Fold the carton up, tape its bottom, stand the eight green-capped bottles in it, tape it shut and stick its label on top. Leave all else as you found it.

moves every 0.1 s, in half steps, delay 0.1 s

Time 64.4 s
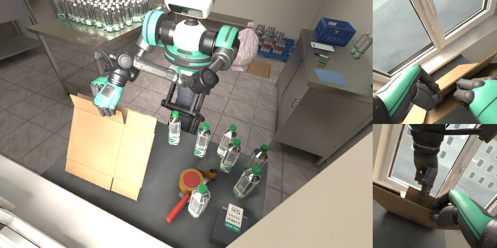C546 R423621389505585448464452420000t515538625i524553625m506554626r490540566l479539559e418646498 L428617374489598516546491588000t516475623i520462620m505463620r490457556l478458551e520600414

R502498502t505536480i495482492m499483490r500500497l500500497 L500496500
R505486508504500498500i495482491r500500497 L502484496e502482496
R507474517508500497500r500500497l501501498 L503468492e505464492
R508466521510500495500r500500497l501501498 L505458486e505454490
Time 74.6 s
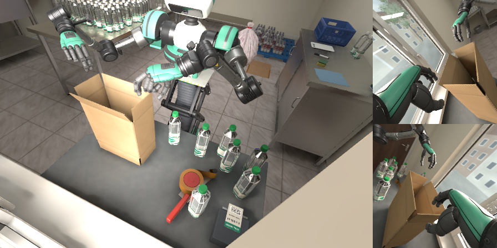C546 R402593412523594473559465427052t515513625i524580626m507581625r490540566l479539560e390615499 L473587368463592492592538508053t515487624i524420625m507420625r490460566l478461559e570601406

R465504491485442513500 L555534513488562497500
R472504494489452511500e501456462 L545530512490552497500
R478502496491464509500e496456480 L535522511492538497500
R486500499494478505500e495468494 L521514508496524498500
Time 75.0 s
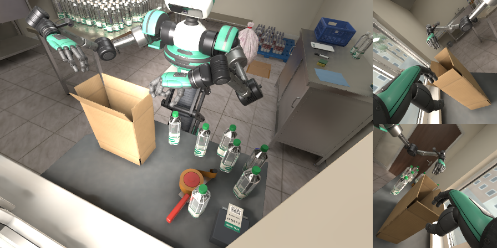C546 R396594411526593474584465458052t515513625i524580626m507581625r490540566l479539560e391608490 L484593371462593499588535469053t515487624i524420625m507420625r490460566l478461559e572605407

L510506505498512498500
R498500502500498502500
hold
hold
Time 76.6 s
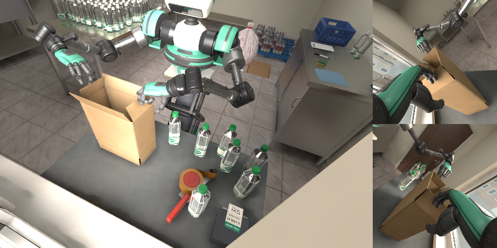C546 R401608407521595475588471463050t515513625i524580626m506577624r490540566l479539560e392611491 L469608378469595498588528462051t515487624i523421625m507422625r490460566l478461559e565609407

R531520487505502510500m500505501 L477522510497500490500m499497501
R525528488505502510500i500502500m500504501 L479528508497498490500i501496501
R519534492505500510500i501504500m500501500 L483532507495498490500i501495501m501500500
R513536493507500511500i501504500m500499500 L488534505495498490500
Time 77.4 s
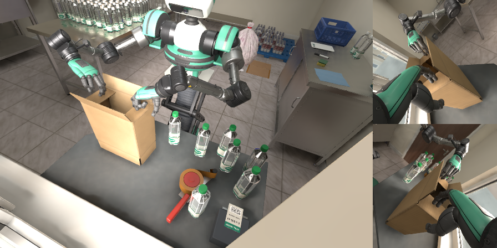C546 R407618405505598482590488459053t515513625i524581625m506581626r490540566l479539560e393614490 L464617381483598492592512462053t515487624i524419625m507419626r490460566l478461559e560609406

R481524506509502517500 L519526492493496483500i500500501m499501500
R475516510505502512500 L527516488495498488500i500502500
R471508512 L529510486
R471504514i500496500m500495499 L527504486i499505499
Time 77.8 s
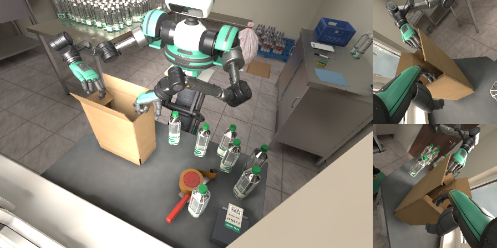C546 R403621406495599486590499457057t515513625i524586625m506584626r490540566l479539560e392613492 L468622379493599488593502463057t515487624i524416626m506415626r490460566l478461559e561608406

R479502510m500494499 L521502490m500506499
R490502505i499492501m500493499 L510498495500498498500i499506500m500508499
R506500499i499491500m500493499 L496498502i499507500m500509499
R519498492i499490500m500492499 L481496508m500510498
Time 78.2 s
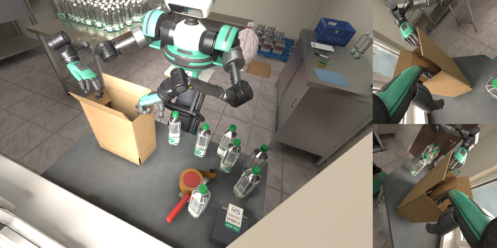C546 R402622407495599486590499457056t515513625i524586626m507583626r490540566l479539560e392613493 L469622378494599488593501463056t515487624i524417625m506415626r490460566l478461559e562608406

R525492488i499491500m500494499 L473490512i500506500m500509498e482488495
R527480488i499493500e501488484 L471476512
R521454492i500496499m500501500 L481452506
R512426495i500503500m500504501 L490424505i500497500m500497501
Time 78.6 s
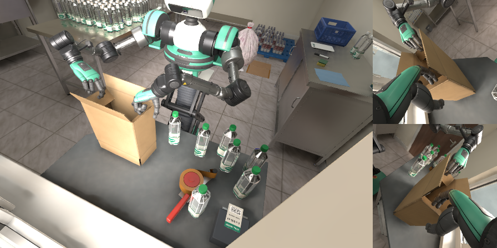C546 R407619405494599487590499457048t515513625i523575626m506576625r490540566l479539560e393612490 L464619380495599488593501464048t515487624i524424625m506425624r490460566l478461559e558606405

R508406499i501505500 L494402503i500496500m500495501
R508396497e501440466 L493394507498500500500
R512402477496498502500i500502500m500501500e503430462 L486400525490500503500
R518418453492498503500 L478418546481498506500
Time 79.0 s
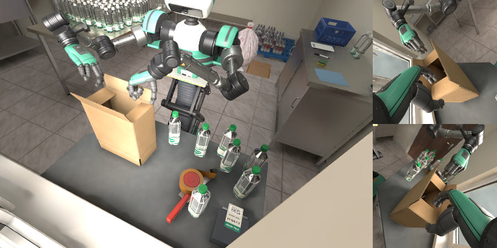C546 R408600404494599487590500457052t515513625i524580626m507580626r490540566l479539560e393604484 L463600381494599487593500464052t515487624i524420625m506420625r490460566l478461559e553597404

R526452428485496507500 L470452566471498510500
R532480408481496510500 L468476578465498511500
R532500398479496512500 L467494584463498513500
R531502394477496512500 L465496585465496515500
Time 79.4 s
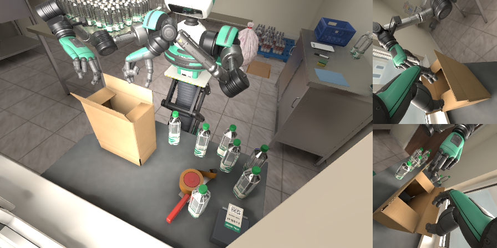C546 R413592388490597477591500460052t515513625i524580626m507580626r490540566l479539560e398593474 L456591394488594467594499465052t515487624i524420625m506420625r490460566l478461559e552593403

R529502396477496512500 L465498585465496513500
R528502398477496510500 L465500583463496513500
R528502410481496510500 L470518574467498511500
R522502426483496509500 L475544560473498510500
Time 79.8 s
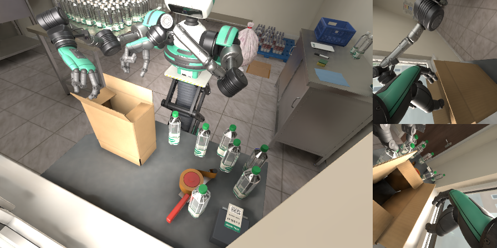C546 R419592367484592463593501462052t515513625i524580626m507580626r490540566l479539560e407588463 L449590410481581444595500468052t515487624i524420625m506420625r490460566l478461559e550592403

R514502455 L485564535486500505500e502524502
R503502482494500501500 L495568514
L500546502
L500522502500500500500
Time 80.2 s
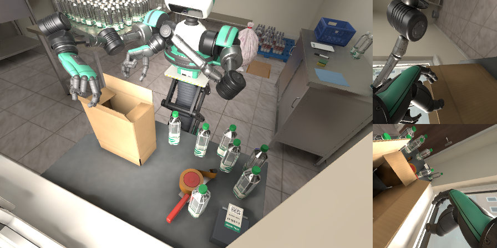C546 R421592359482589458593502463052t515513625i524580626m507580626r490540566l479539560e414584459 L447602415479575437595500468052t515487624i524420625m506420625r490460566l478461559e549596404

L500502500
hold
hold
Rt500498500i500503500
R500500500t500487500i500516498m500509499r500499505l500500501
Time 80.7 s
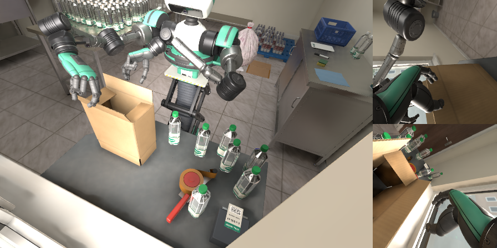C546 R421592360482589458593502463052t515513625i524580626m507580626r490540566l479539560e413585459 L447603415479574436595500468052t515487624i524420625m506420625r490460566l478461559e550597404

Rt500469495i499532492m499523496r498509528l500500515
Rt500458486i498540485m498540488r495545547l497520540
Rt500466484i498534483m498538485r495578536l492561539
Rt499480486r498574513l488583509
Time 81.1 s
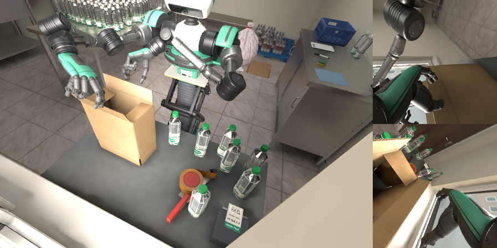C546 R421592360482589458593502463096t515472614i522621613m505618616r484579615l476558600e413585459 L447603415479574437595500468052t515487624i524420625m506420625r490460566l478461559e550597404

Rt500492492m499513492r502545494l492563488
Rt500496496r503516493l499528483
Rr502511494l501509491
R500510500l501505494 L500510498t500494500i500505500m500505500
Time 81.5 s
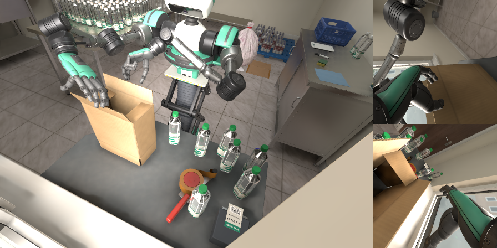C546 R421592360482589458593502463096t515464606i522629607m504630608r487626608l469622587e413585459 L447603415479574437595500468052t515487624i524420625m506420625r490460566l478461559e550597404

R498532496r500505497 L499530492500502500500t500488500i500511500m500511500
R497552494498502502500 L497546486t500488500i500512500m500511500
R495566494 L496550480500502500500t500489500i500512500m500511500
R496560500498502502500 L494538479t500490500i500505500m500510500
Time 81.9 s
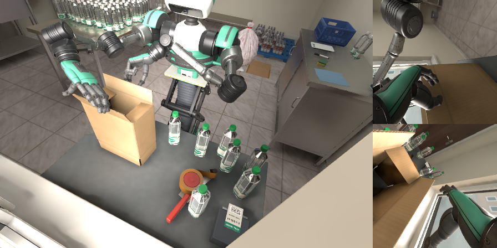C546 R421599359481588457593502462096t515464606i521629607m504631608r488631605l469625583e413589460 L446609413479574437595500468030t515476624i524431625m506431625r490460566l478461559e551600404

R501542510 L492520477t500497500i500505500m500505500
R512516527504502496500 L494504481t500497500i500504500m500504500
R524498550517500491500 Lt500498499i500502499
R529490561523500490500 Lt501487496i499506498m500506498r500500498l501500499
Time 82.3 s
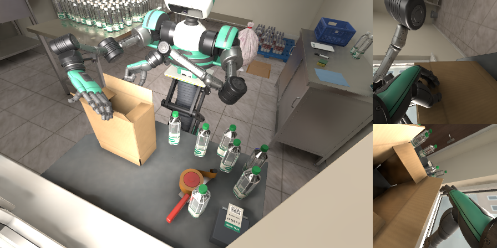C546 R422606362481589459592501461096t515464606i521629607m504631608r487631605l469625583e410597463 L445613409478574437594500467017t515470624i524438625m506438625r490460566l478461559e553603405

R529492559521500492500 Lt502478492i498510496m500511495r500500497l501500497
R524502552517500493500 Lt502479492i498511497m499511495r500500497
R520510548515498493500i503500501 L498500498t501488495i499507498m499507497r500500497l501500497
R517518542513498493500 Lt499514505i502494502m500492504r500500502l500500502
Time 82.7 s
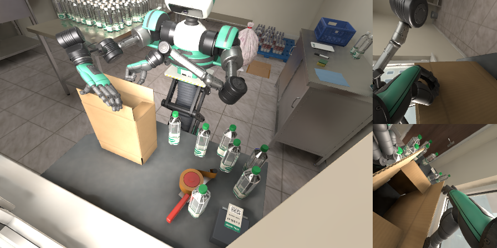C546 R427606373486595471592501461096t514463606i518631606m504631608r487631605l469625583e407599465 L445613410478574437594500467000t516453619i522445623m506447621r490460563l479461556e553603405

R515526537512498495500t501500500i504498502 Lm501490505r500500502l500500502
R514534529510498497500i504497503 Li501495502m501488505r500499503
R512540523508498497500 Lm501489505r500500502l500500502
R509546517506500499500i505497503 Lm500490504
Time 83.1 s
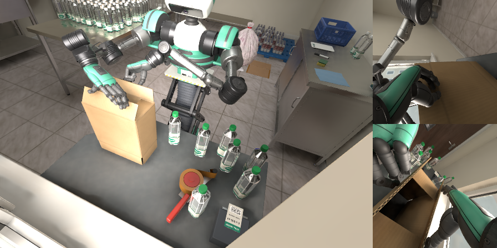C546 R430610381490597477592500462096t514463606i519632606m504631608r487631605l469625583e405603469 L445613410478574437594500467012t515467624i524439625m506442624r490460565l479461558e553603405

R505550512 L498500496m500491503
R503542506t502501500i506496503 Lm500493502
R502526502502498502500
R499496494t502501501i504495504 Lm500498501
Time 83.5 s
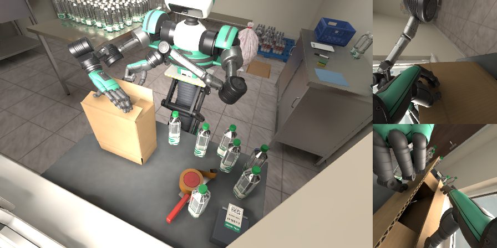C546 R432617384492597479592500461096t515463605i521632606m504631608r487631605l469625583e404609472 L445613410478574437594500467016t515468624i524439625m507435626r490460566l479461560e553603405

R493466483i504495504 Lm500499501
R488446471498498504500i503494504 Lm500500501
R481446460492500505500 Lm500501500
R476480448487500509500t499500500 Lm500502499
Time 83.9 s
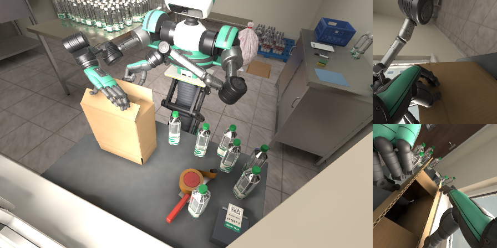C546 R430610380491597478592500462096t516464606i524628609m504631608r487631605l469625583e405604469 L445613409478574437594500467016t515468624i524439625m507434627r490460566l479461560e553603405

R469536435483500509500i499501499 Lm500503499
R476572446485498507500i497503498 L500488502m500503499
R488570473492500505500 L500466504m500503499
R500542498i498502498 L500452502
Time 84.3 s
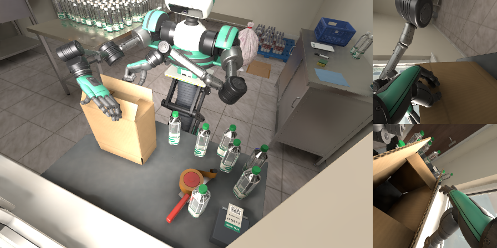C546 R425617369487594470593501462096t515464606i523628608m504631608r487631605l469625583e408602465 L445612409478574437594500467015t515468624i524439625m507437626r490460566l479461560e553603405

R503518510 L498452498
R503504510 L495466488
L490484477
L487500469
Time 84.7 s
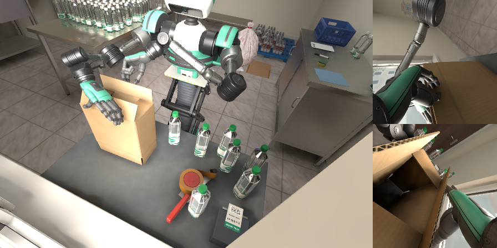C546 R425620370485594469592502462096t515464606i521629607m504631608r487631605l469625583e407606467 L444604408478574437594500467014t515468624i524439625m507439625r490460566l479461560e550598404

L487508467
Ri501501500 L489512469
R502498502t503499499 L491518469500500500500
Ri503501500 L490522471
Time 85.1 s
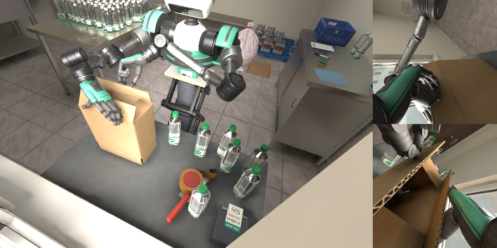C546 R425621370485594469592502461096t512465607i518629607m504631608r487631605l469625583e407606467 L441604403478574437594500466013t515468624i524439625m507442623r490460566l479461560e550598404

Rt505498499i504501500 L490526471m499495503
Ri505501500 L492530473m499494504
Rt505498499 L494532477m500493504
R502500502i505501500 L494534479m500493504
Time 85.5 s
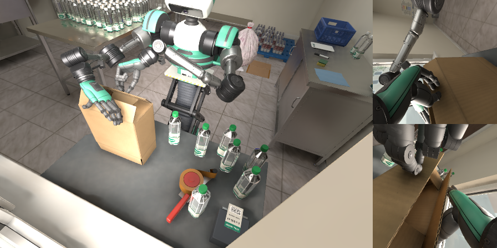C546 R425620370486594469592501461096t513464607i519629607m504631608r487631605l469625583e407606467 L440608399477574437594500466012t515468624i524439625m506441624r490460566l479461560e550600405

Ri505501499 L494536479
Rt505498498i506501499 L496534480i500498501m500497502
L499530482m501500500
Lt500499500i501495502m501503498
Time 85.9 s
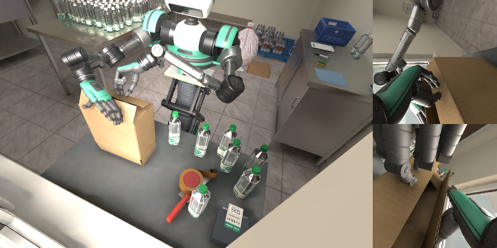C546 R425620370486594469592501461096t513464607i520630607m504631608r487631605l469625583e407606467 L438610398476574437594501466014t515468624i523442624m506435628r490460566l479461560e550602405

Rt506497498i506501500 Li502494502
hold
Li502494502
Rt504498498i506501499 Li501493503m500501500
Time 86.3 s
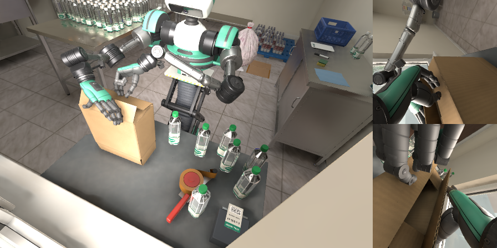C546 R425620370486594469592501461096t514464607i521630607m504631608r487631605l469625583e407606467 L439611398476574437594501466013t515467624i523442624m507438625r490460566l479461560e550602405

R500496500t504498498 L501512488t500504500i501489503m500497500
R500474496 L503482492t500509500i502482502m500492500
R499444492t504498498 L506446499t500514500i502476501m500486500e495462494
R501416490502500498500t501499499i502501499 L518414499502494500500t500513500i501473499m500487500
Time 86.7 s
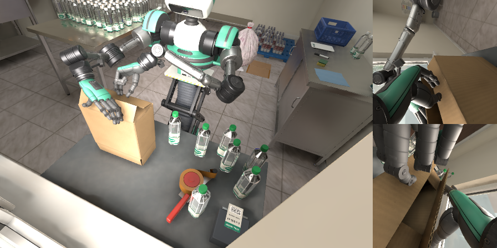C546 R425617369486594469592501462096t517463606i525630607m504631608r487631605l469625583e408605466 L439608397477575437594500466025t515473624i524432626m507433625r490460566l479461560e550601405

R507408493504502496500t499500500i497500500 L536404497508488505500t500509500i499488499
R526426504515506493500t497501500i495499500 L570424480515476507500i499502499
R549452516523510488500t497501501 L600452458523466512500i499508500
R562476523532514483500 L619470444529460514500i499507500
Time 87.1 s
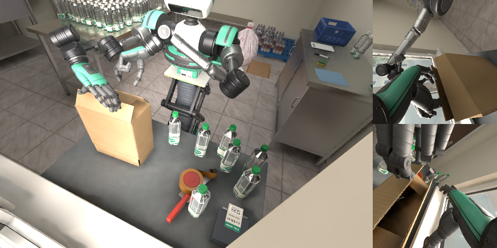C546 R428602369488596476591501459096t516463605i522630607m504631608r487631605l469625583e411594461 L449593395482578440597506477049t515484624i524417625m507422625r490460566l479461560e552593403

R564484523534516481500 L624476438531458515500
R554490523529514484500 L624478438531456513500i500502500
R539492517521510490500 L623482440531456513500
R521496512511504493500 L625492440529456512500
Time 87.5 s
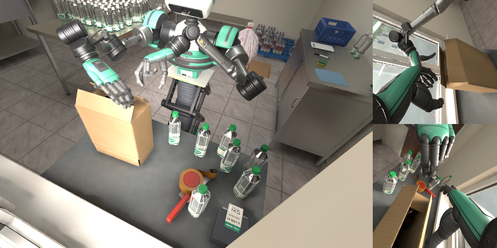C546 R440599375498600497587500450096t515464606i521629607m504631608r487631605l469625583e416591458 L473588383488588454598517508047t515484624i524422625m507422625r490460566l479461560e571595405

R508498505504502496500 L625506440529456512500e597504536
L623524440529458512500e599506544
R500500500 L621536440529458512500
L619546442529458512500
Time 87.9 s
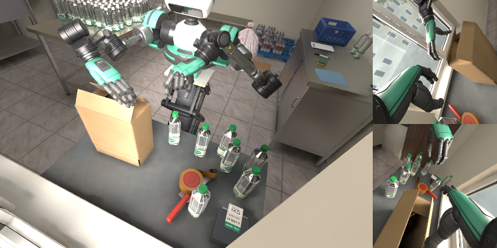C546 R442599376500600500586500449096t515464606i521629607m504631608r487631605l469625583e417591457 L498591372491595470589522540047t515484624i524422625m507422625r490460566l479461560e590596412

L619548442529460512500
L617550443529460512500
L615550445527462512500
L598542454521466510500
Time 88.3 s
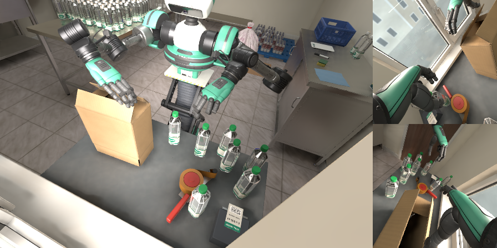C546 R442599376500600500586500449096t515464606i521629607m504631608r487631605l469625583e417591457 L524602359487599488570517570047t515484624i524422625m507422625r490460566l479461560e609596426

L575530464515474507500
L540516481510486505500
L515506493
hold
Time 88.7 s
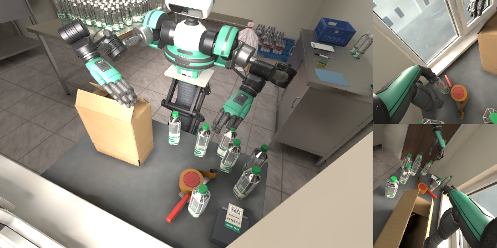C546 R442599376500600500586500449096t515464606i521629607m504631608r487631605l469625583e417591457 L534606355484599495560514579047t515484624i524422625m507422625r490460566l479461560e613594430

hold
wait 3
L498500502
hold
hold
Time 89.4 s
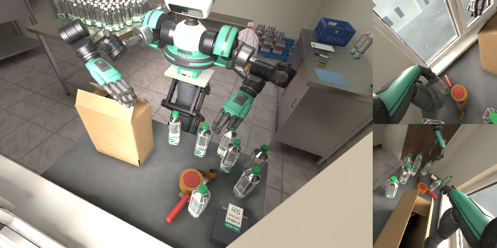C546 R442599376500600500586500449096t515464606i521629607m504631608r487631605l469625583e417591457 L534606355484599494560514578047t515484624i524422625m507422625r490460566l479461560e614594430

hold
L500498500 B500502500
B500508500
B500516500
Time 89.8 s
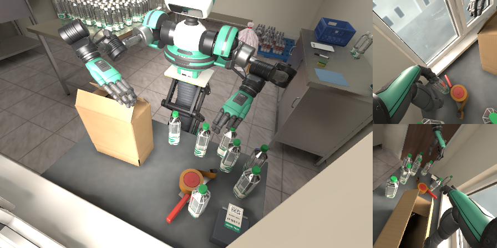C546 R442599376500600500586500449096t515464606i521629607m504631608r487631605l469625583e417591457 L534606355484599494560514578047t515484624i524422625m507422625r490460566l479461560e614594430

B500525500
B500534500
B500542499
B500548499
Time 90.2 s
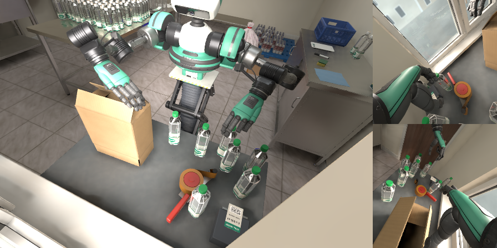C546 R454599371500600500586500449096t515464606i521629607m504631608r487631605l469625583e429591452 L546606350485599494561514578047t515484624i524422625m507422625r490460566l479461560e626594425

B500552499
B500556500
B501559499
B501561499
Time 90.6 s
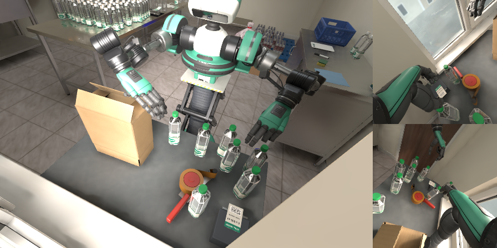C546 R474599362500600500586500449096t515464606i521629607m504631608r487631605l469625583e449591443 L566606341484599494561514578047t515484624i524422625m507422625r490460566l479461560e646594416

B500561499
B500559500
B500555500
B500551499
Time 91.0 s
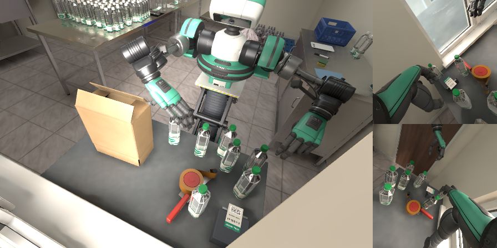C546 R493599353500600500586500449096t515464606i521629607m504631608r487631605l469625583e466591436 L586606332484599495561514578047t515484624i524422625m507422625r490460566l479461560e662594409

B500545499
B500539499
B500531500
B500523500
